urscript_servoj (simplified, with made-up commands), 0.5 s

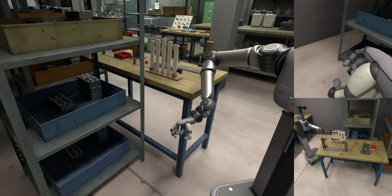R joints 67 65 69 122 -7 48 -29, 461 -123 732, 32 56 -77, 87 -50 0, 20, tips 14 17 90, 14 62 92, 6 37 63, -9 34 55. Torso joints 707. Base. Camera 735 470 1273, -17 -87 -46, -98 19 1
servoj([1.1618, 1.1351, 1.2081, 2.1212, -0.1260, 0.8313, -0.5107])
rq_move(192)
set_thumb([0.014, 0.017, 0.090])
set_index([0.014, 0.062, 0.092])
set_middle([0.006, 0.037, 0.063])
set_ring([-0.009, 0.034, 0.055])
set_torso([0.707])
set_base([0.000, 0.000, 0.0000])

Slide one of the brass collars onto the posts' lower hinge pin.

servoj([1.1626, 1.1302, 1.2083, 2.1196, -0.1224, 0.8348, -0.5127])
rq_move(193)
set_middle([0.006, 0.037, 0.062])
set_base([0.022, 0.014, -0.0495])
